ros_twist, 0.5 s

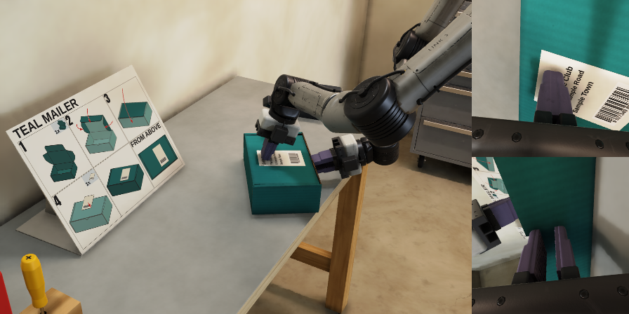R 405 64 59, 93 28 -26, -25 -7 -97, 14. L 532 99 94, 32 9 -94, -91 -26 -33, 0. Base. Camera 348 1280 778, 19 -84 -50, -98 -22 1

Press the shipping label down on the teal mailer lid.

right_twist: {linear: {x: 0.000, y: 0.000, z: 0.000}, angular: {x: 0.00, y: 0.00, z: 0.00}}
right_gripper: {position: 0.014}
left_twist: {linear: {x: -0.084, y: -0.025, z: -0.002}, angular: {x: 0.00, y: 0.00, z: 0.00}}
left_gripper: {position: 0.000}
cmd_vel: {linear: {x: 0.000, y: 0.000}, angular: {z: 0.000}}
